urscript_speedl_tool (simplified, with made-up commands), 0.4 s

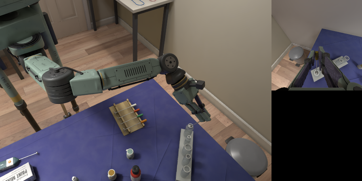R 262 603 419, 62 63 -47, -60 0 -80, 10. Base. Camera 802, 0 74 67, 100 0 0

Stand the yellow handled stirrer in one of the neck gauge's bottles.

speedl(in_tool([-0.081, 0.000, -0.039, 0.00, 0.70, 0.00]), a=5)
rq_move(255)
set_base([0.000, 0.000, 0.000])
